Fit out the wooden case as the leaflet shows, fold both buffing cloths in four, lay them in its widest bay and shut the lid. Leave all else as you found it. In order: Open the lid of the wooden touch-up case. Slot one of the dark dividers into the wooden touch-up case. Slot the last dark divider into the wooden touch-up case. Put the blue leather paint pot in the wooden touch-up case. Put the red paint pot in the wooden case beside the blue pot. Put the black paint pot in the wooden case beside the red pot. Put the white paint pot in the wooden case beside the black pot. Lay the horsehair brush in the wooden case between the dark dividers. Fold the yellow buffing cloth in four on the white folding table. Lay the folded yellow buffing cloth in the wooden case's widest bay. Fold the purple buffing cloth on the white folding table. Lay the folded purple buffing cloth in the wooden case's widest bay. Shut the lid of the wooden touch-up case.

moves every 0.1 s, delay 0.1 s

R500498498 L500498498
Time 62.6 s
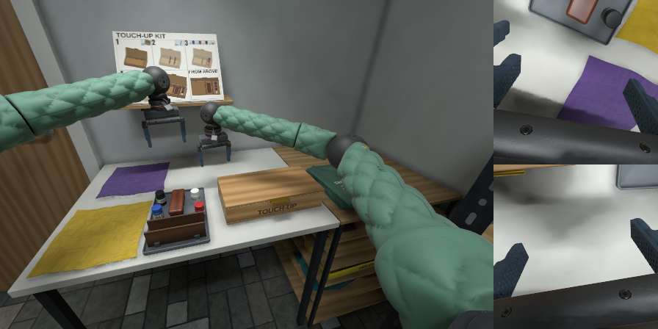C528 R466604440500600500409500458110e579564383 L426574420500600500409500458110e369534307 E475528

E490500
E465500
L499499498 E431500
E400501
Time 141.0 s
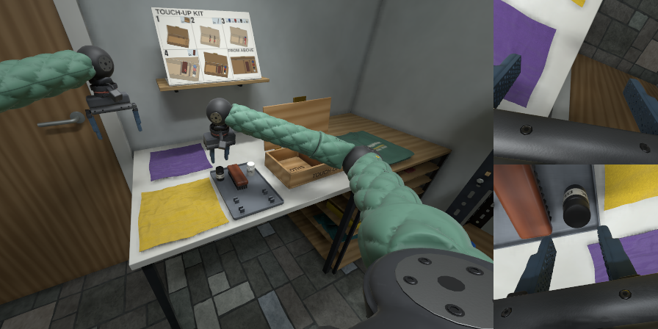C533 R472608419491598519410500457046e596588383 L393573404500600500418500442110e355533283 E465532

hold
hold
hold
R500506498
R500514498
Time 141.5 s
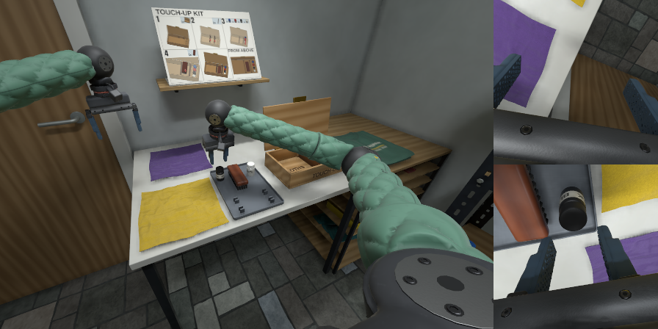C533 R472609419491598519410500457046e596589383 L393573404500600500418500442110e355533283 E465532

R501519498
R501518498
R500515497
R500512497
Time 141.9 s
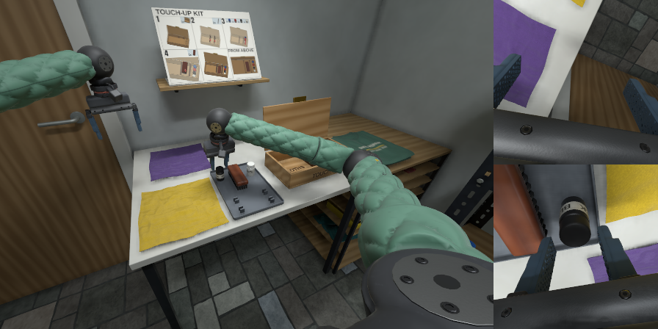C533 R472618419491598519410500457046e597591382 L393573404500600500418500442110e355533283 E465532

R500506498
hold
hold
R500498498500500500494
hold
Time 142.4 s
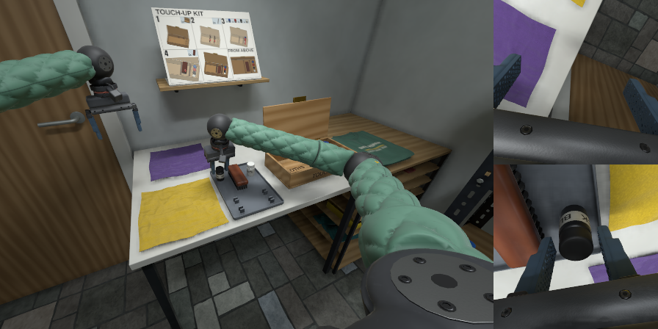C533 R472620419491598519410500457046e598592381 L392573404500600500418500442110e355533283 E465532

hold
R500498499500500500494
hold
R499498499500500500494
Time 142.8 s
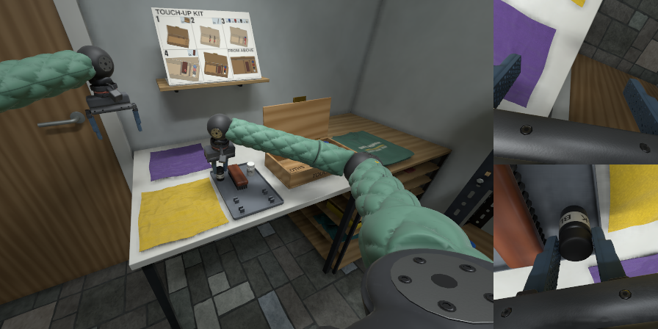C533 R472620419491598519410500457034e598592381 L393573404500600500418500442110e355533283 E465532

hold
R500498499500500500494
hold
hold
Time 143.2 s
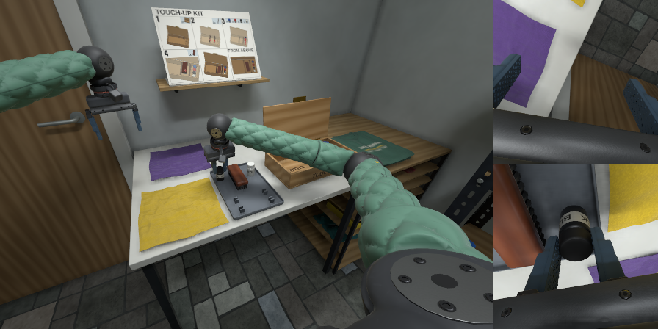C533 R472620419491598518410500457033e598592381 L393573404500600500418500442110e355533283 E465532

hold
R500488498
R500476498
R499464499e492489506
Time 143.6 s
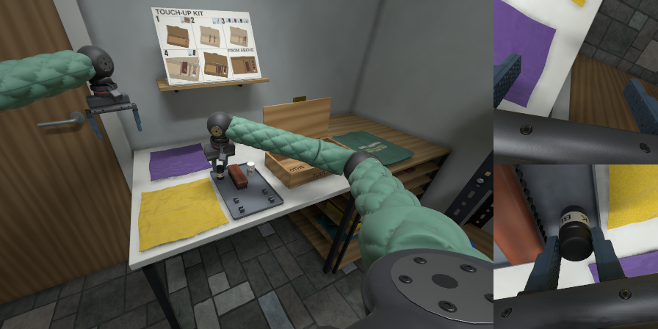C533 R472616419491598518410500457033e597591382 L392573404500600500418500442110e355533283 E465532

R500456499e491486507
R504453499e493486506
R510456500e498487504
R524468502
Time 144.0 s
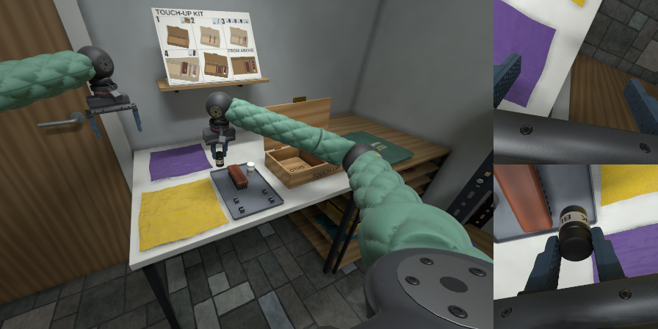C533 R474598419491598519410500456033e597584384 L393573404500600500418500442110e355533283 E465532

R537483504
R545493505
R546497505
R544497505
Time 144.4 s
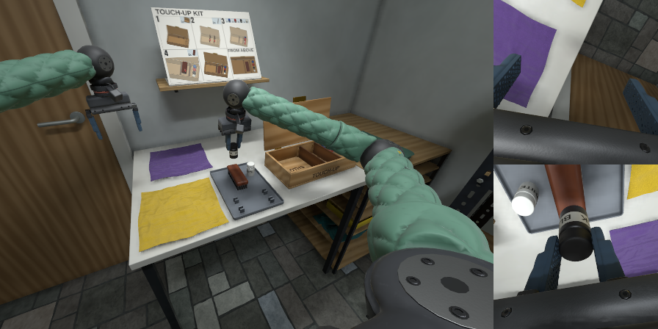C533 R492594422491598519410500457033e612579378 L393572404500600500418500442110e355533283 E465532

R543497505
R545497505
R546497505
R546497505
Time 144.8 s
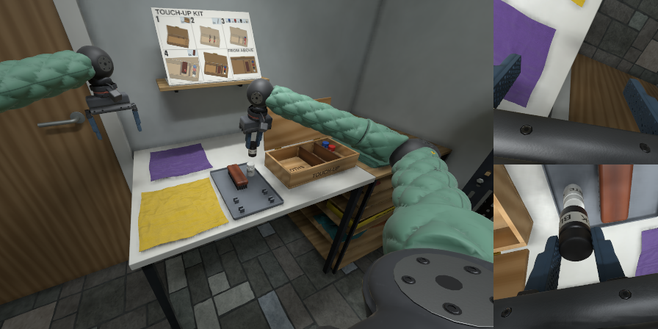C533 R511593424491598518410500456033e629573368 L392573404500600500418500442110e355533283 E465532

R544497505
R544497505
R544498505
R546497505
